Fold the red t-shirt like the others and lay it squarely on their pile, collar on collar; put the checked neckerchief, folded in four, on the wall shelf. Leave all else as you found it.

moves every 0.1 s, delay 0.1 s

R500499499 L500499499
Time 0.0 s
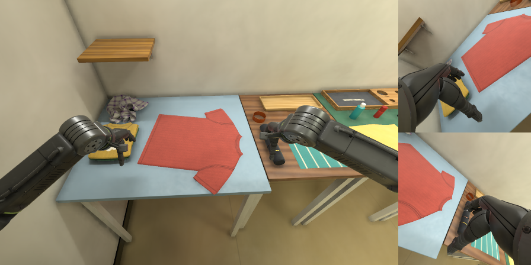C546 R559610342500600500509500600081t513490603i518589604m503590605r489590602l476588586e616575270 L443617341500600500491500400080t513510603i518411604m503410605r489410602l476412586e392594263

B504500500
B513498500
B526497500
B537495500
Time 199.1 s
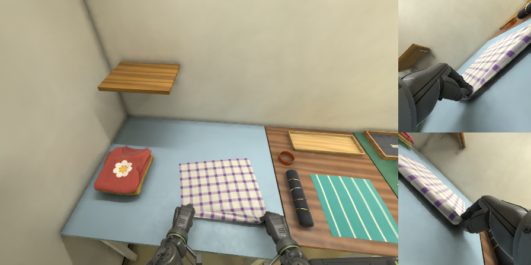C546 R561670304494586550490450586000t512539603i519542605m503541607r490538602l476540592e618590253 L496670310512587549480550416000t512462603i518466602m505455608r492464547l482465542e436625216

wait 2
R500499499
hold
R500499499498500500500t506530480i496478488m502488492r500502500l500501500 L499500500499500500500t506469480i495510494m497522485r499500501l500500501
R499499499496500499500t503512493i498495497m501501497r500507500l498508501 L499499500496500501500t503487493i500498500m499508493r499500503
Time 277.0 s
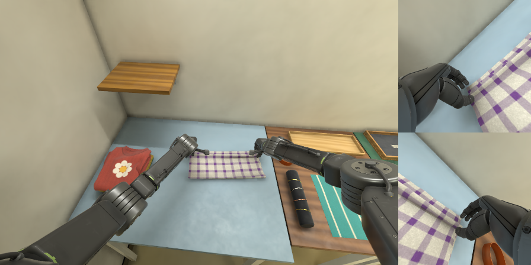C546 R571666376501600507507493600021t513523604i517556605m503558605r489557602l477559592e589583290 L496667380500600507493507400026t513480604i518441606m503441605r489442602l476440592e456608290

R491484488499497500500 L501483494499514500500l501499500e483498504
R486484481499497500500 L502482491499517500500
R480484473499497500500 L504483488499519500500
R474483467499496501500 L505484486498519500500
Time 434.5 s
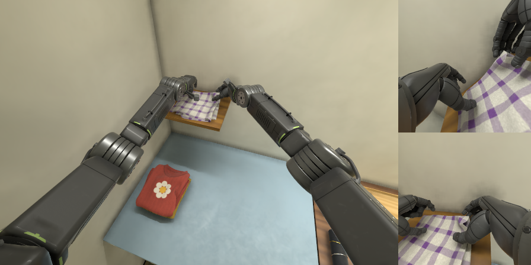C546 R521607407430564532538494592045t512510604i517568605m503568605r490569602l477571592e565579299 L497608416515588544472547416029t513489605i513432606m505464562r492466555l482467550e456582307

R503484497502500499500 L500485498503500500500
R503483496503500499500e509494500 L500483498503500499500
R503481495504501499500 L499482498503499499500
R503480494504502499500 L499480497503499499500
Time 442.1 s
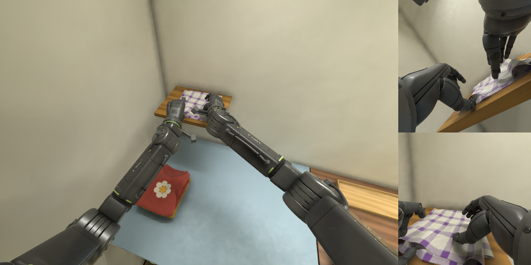C546 R508609393457566561545457578045t512510604i517568605m503569605r490569602l477571592e566596290 L488609388511559580493581442027t513487604i513431606m505464562r492466555l482467550e440617277

R504505498 Lt500510501
R506502498t500499500
R507501498 Lt500511500
R508500497
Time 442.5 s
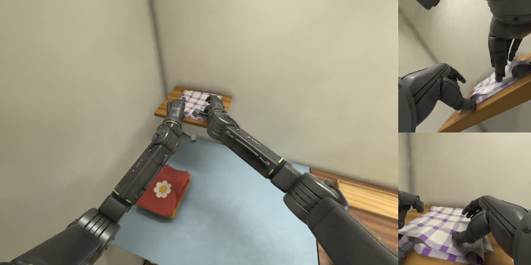C546 R509611393456566561546457578044t515511604i517568605m503569605r490569602l477571592e566597290 L488609388511559580493581442027t513487605i513431606m505464562r492466555l482467550e440617277

R508500497t497498500 L501502500t500512500
R508500497t496498500 Lt500512500
R508500497 Lt500513500
R508500497t495497500 Lt500513499
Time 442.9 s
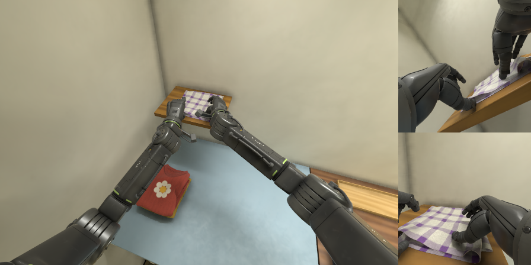C546 R511611392456566561546457578044t515511604i517568605m503569605r490569602l477571592e568597289 L488609388511559580493581442028t513488605i513431606m505464562r492466555l482467550e440617277

R508500498
R507500498t494497500 Lt500514499
hold
Rt493497500
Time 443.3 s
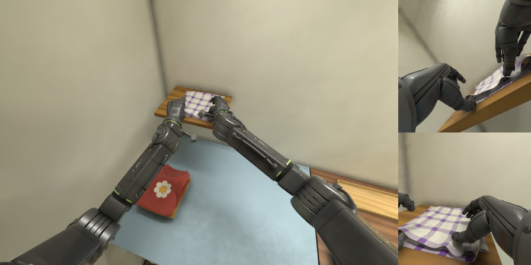C546 R513611392456566561546457578045t515511604i517568605m503569605r490569602l477571592e571597289 L488609388511559580493581442028t513488604i513431606m505464562r492466555l482467550e440617278

R502501499 Lt500514499
Rt493497500
Lt500514499
hold
Rt492496499
R502500500 L501501499
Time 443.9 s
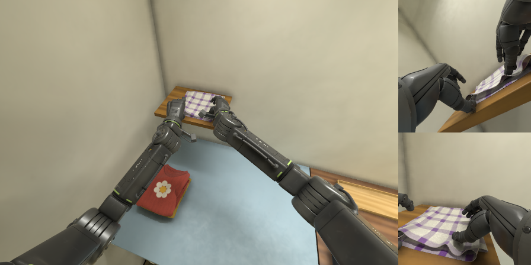C546 R514611391456566561546457578045t514511605i517568605m503569605r490569602l477571592e571598288 L488609388511559580493581442029t512490604i513431606m505464562r492466555l482467550e441617278

R502499500 L501500499t501513500
R502497500t492496499 L500498498t501512500
R501495499 L500496497t501511499
R501492499 L500494496t501510499
R501490498 L500492496
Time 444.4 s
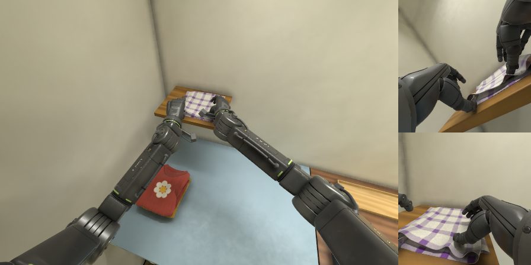C546 R514610391456566561546458578046t511509604i517568605m503569605r490569602l477571592e571597288 L488608388511559580493581442031t513492605i513431606m505464562r492466555l482467550e440617277

R502487498t498498500 L500491495t500505499
R502484496t503501500 L499489493500499500500t500501499
R503480492t506502500 L499488491t499495500
R505478488e513493501 L498487488499499500500t499492501
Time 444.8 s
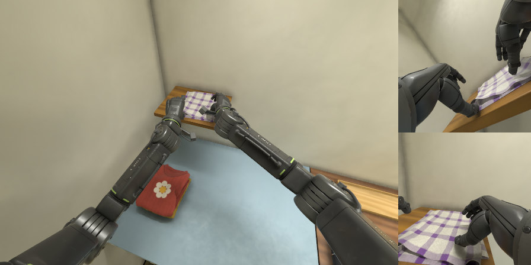C546 R514607391457566561546457578048t507507604i517568605m503569605r490569602l477571592e572596288 L487606386511559580493581442038t514499603i513431606m505464562r492466555l482467550e439617277

R508476483t504502500 L499487485499499500500
R510477479 L499488483499499501500
R512479475501501501500 L499490481499498501500
R512482472502503502500 L499492480499497500500t500499500
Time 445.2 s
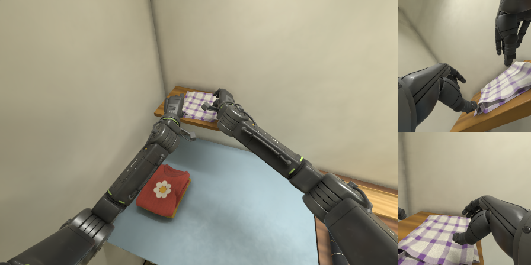C546 R517600387457566562546457578046t513510604i517568605m503569605r490569602l477571592e577595288 L487602382509560580493580441031t513491604i513431606m505464562r492466555l482467550e437617276

R513486467503504503500 L499493479499497500500e497503493
R514489464503505504500 L499494479499497500500e498503493
R514491460503505504500 L499495479499497500500e498504492
R514493459504505504500 L500496478499496500500e501505491
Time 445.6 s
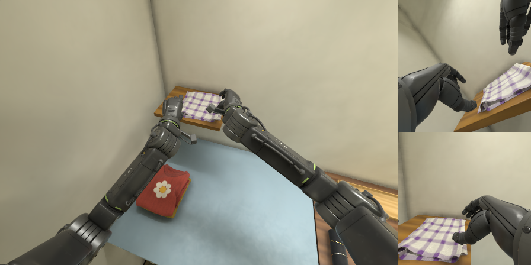C546 R521595377457563565550457575046t513510604i517568605m503569605r490569602l477571592e583597283 L486600376507561579495580440030t513490604i513431606m505464562r492466555l482467550e435618274

R514494460503505503500 L500497479
R513496463503505503500e516509481 L500498481500497500500
R509497472 L500498486
hold
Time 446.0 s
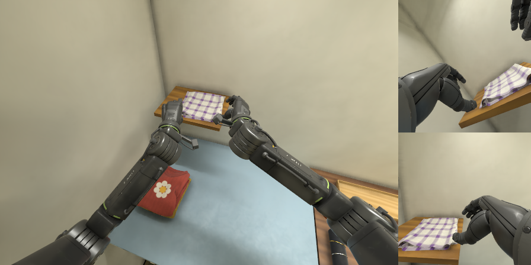C546 R525593365459559569555456571046t513510604i517568605m503569605r490569602l477571592e589601277 L486599370504561579497579439030t513490604i513431606m505464562r492466555l482467550e435620271

L500499496
hold
hold
hold
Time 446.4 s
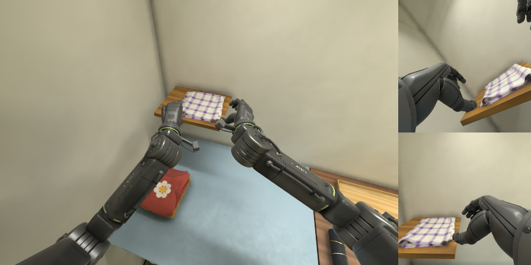C546 R526592362459558570557456569046t513510604i517568605m503569605r490569602l477571592e591602275 L486598368503561579498579439030t513490604i513431606m505464562r492466555l482467550e435620270

L501501502499500500500
L503503506499501500500
L504504510
R500500499 L505505512499502500500
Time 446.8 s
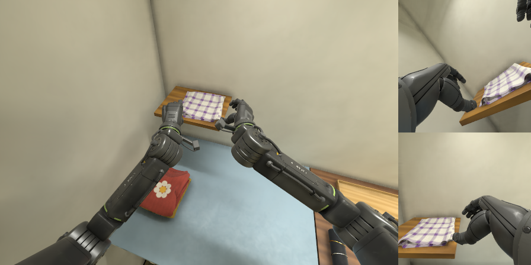C546 R526592362459558570557456569046t513510604i517568605m503569605r490569602l477571592e591602275 L487599370504562578497579438030t513490604i513431606m505464562r492466555l482467550e436620270

L505505514
L505506514499502500500
L505506514499502500500
L505506514499503500500
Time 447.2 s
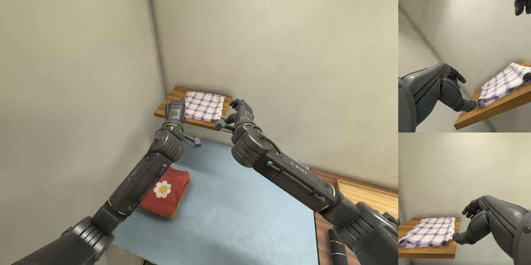C546 R526593362459558570557456569046t513510604i517568605m503569605r490569602l477571592e591602275 L488601374505563578496578437030t513490604i513431606m505464562r492466555l482467550e437619273

L504506514499503500500
L504507514499503500500
L504508514
L504508514499502500500
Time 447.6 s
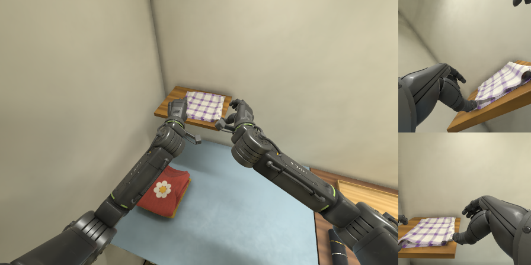C546 R526593361459558570557456569046t513510604i517568605m503569605r490569602l477571592e591602275 L490604379507564577494577437030t513490604i513431606m505464562r492466555l482467550e438618276

L504509513
L503508512
L502507511
L501506509
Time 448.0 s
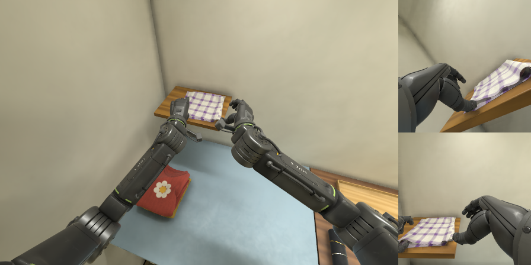C546 R526593361459558570557456569046t513510604i517568605m503569605r490569602l477571592e591602275 L491607384509564576493577436030t513490604i513431606m505464562r492466555l482467550e440617278

L499504507
L497502505
L495500504
L494500503
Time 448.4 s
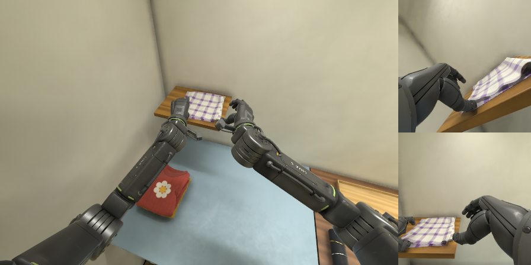C546 R526593361459558570557456569046t513510604i517568605m503569605r490569602l477571592e591602275 L491608387508564576493577436030t513490604i513431606m505464562r492466555l482467550e441616279

L493500503
L493500502
L493500502
L492500501
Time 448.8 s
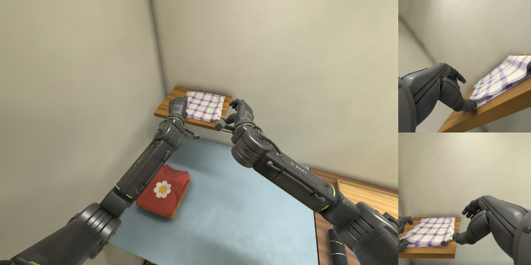C546 R526593361459558570557456569046t513510604i517568605m503569605r490569602l477571592e591602275 L489608388509564576493577436030t513490604i513431606m505464562r492466555l482467550e441616280

L492500501
L492500500
L492500499
L492499497
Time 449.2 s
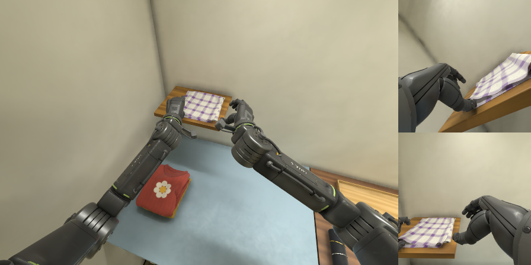C546 R526593361459558570557456569046t513510604i517568605m503569605r490569602l477571592e591602275 L487609388508564576493577436029t513489604i513431606m505464562r492466555l482467550e439615280

L492499495
L493499493t499501501e490499498
L494497490
L496495488
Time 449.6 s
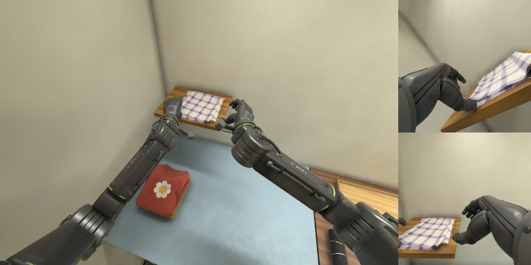C546 R526593361459558570557456569046t513510604i517568605m503569605r490569602l477571592e591602275 L484608387508564576493577436029t513490605i513431606m505464562r492466555l482467550e437615279

L496494486
L497493485
L498493485t500500499
L498492486501499500500
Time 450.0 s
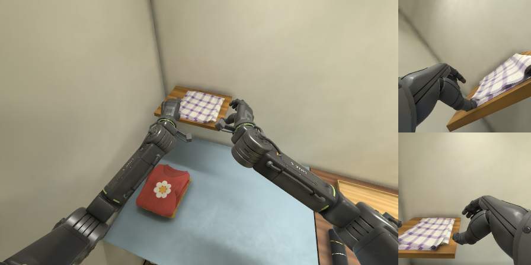C546 R526593361459558570557456569046t513510604i517568605m503569605r490569602l477571592e591602275 L483607383508564576493577436030t512490605i513431606m505464562r492466555l482467550e434616277

L499492486502498500500
L500491485
L502491485502498500500
L503490486501498500500
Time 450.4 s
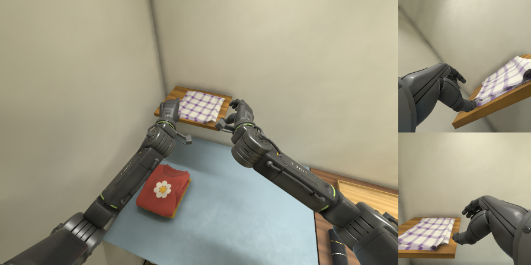C546 R526593361459558570557456569046t513510604i517568605m503569605r490569602l477571592e591602275 L483604379507563577494578437030t512490604i513431606m505464562r492466555l482467550e433617274

L503491486501498500500
L503490487501498500500
L503491488501498500500
L503492489501498500500
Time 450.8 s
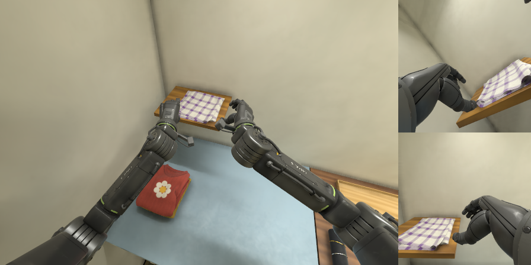C546 R526593362459558570557456569046t513510604i517568605m503569605r490569602l477571592e591602275 L484601375506562578496578438030t512490604i513431606m505464562r492466555l482467550e433618273

L502495492
hold
L500498497
hold
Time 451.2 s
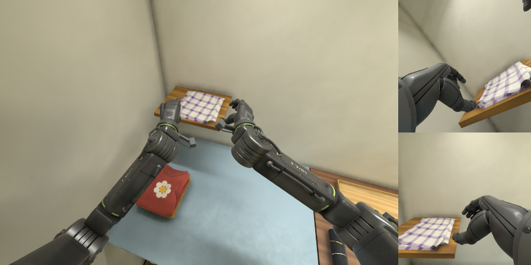C546 R526593362459558570557456569046t513510604i517568605m503569605r490569602l477571592e591602275 L484600373504562578497579438030t512490604i513431606m505464562r492466555l482467550e434619272

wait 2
R502500495501501500500t500495500i500506500m501505500r500505500l500505499 L501500495t500506500i500494499
R504501491501502501500t500489500i500511500m501511500r500511500l499509498 L503500491501499500500t500511500i500489499
R506502487t500484500i500516500m500516500r500515500l499512496 L504500487t500516500i500484499
R508503485501503502500t500483499i500514500m500517500r500516500l499512495 L505500484500498500500t500516499i500485499
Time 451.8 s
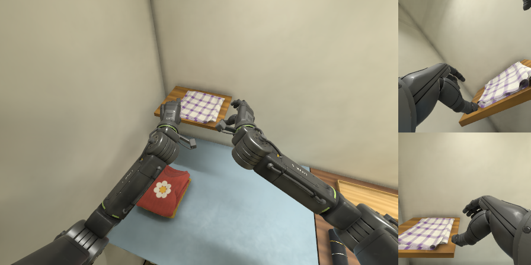C546 R527593360460558571558456569059t513503604i517576605m504576605r490576603l477578591e591603274 L485600371504562579497579438041t512497604i512424605m505464562r492466555l482467550e434619271

R509503483501503502500l500508496 L506501482500498500500
R509505482501504502500i500505499l500505497 L506502480500498500500
R510505481502504502500 L507501479500498500500e505506489
R510506480502504502500e503511482 L507502478500498500500e505506488
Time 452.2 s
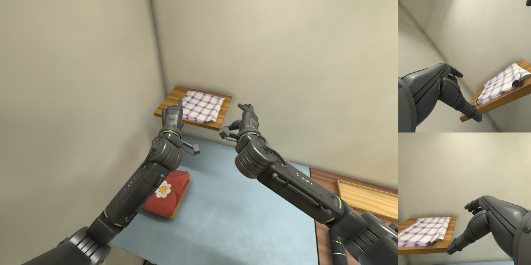C546 R530594355461556573561456566081t513489603i517588605m503590605r490590603l477587586e593605270 L487601366502562579498579439060t512510603i512411604m505464562r492466555l482467550e436622267

R510505478502504502500e500516478 L507501477500497500500e506506488
R511505478502505502500e496520474 L507502476500497500500
R511505478502505502500e493521472 L507502476500497500500
R511505478502505502500e491521471 L507502476500497500500
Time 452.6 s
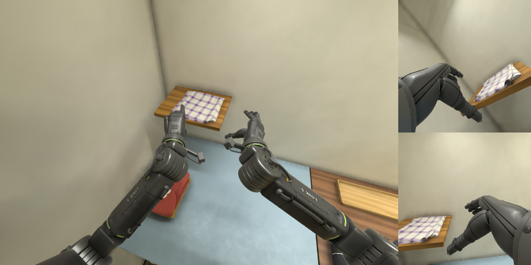C546 R534596349463554576565457562081t513489603i517589604m503590605r490590603l477586587e594609263 L489601359500562579500579438060t512511603i512411604m505464562r492466555l482467550e438624263

R510505479501505502500e490521470 L507502478
R510505480501504502500e489520470 L507502478500498500500
R509505481501504501500e490517472 L506501480500498500500e504503490
R508504483502504501500e492514474 L505501481500498500500e501502493
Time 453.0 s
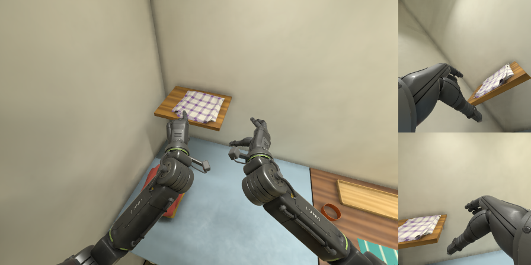C546 R537597343466552578569457559081t513489603i517589604m503590605r490590603l477586587e591616254 L491602352498562579501579438060t512511603i512411604m505464562r492466555l482467550e440626259

R507503485502504501500e492511478 L505501484500498500500e498500497
R506503487e493509481 L504501486500498500500e497499500
R504502491501502501500
L501500494
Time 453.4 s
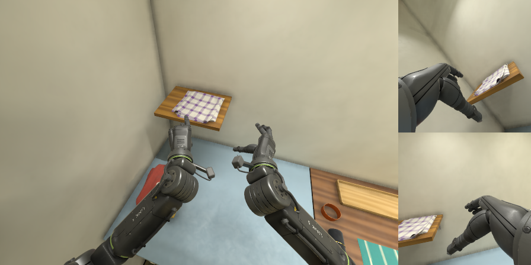C546 R540599339468550580571457555081t513489603i517589604m503590605r490590603l477586587e589620246 L493603348496562579503579438060t512511603i512411604m505464562r492466555l482467550e440626257

hold
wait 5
L500500500
hold
hold
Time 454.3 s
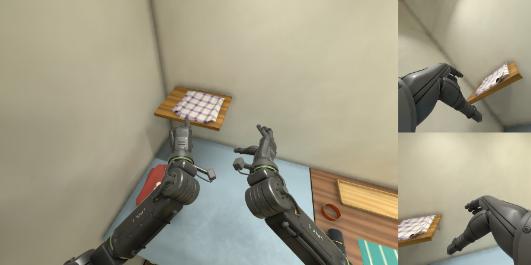C546 R540599338468550581572457555081t513489603i517589604m503590605r490590603l477586587e588620244 L493603347496562579503579438060t512511603i512411604m505464562r492466555l482467550e440626257

L499499499
hold
hold
hold
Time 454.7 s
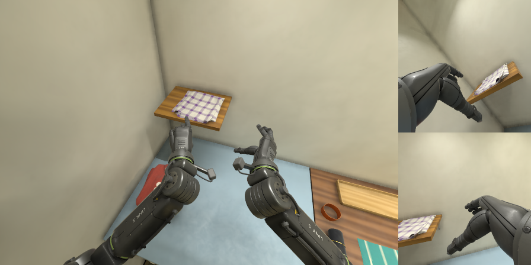C546 R540599338468550581572457555081t513489603i517589604m503590605r490590603l477586587e588620244 L493603347496562579503579438060t512511603i512411604m505464562r492466555l482467550e440626257

hold
hold
hold
hold
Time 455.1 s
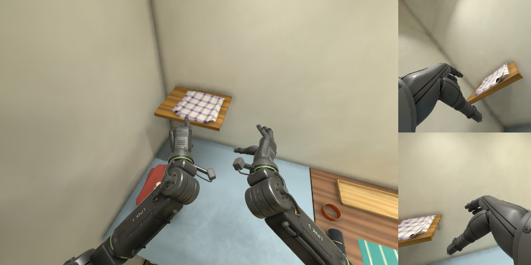C546 R540599338468550581572457555081t513489603i517589604m503590605r490590603l477586587e588620244 L493603347496562579503579438060t512511603i512411604m505464562r492466555l482467550e440626257

done
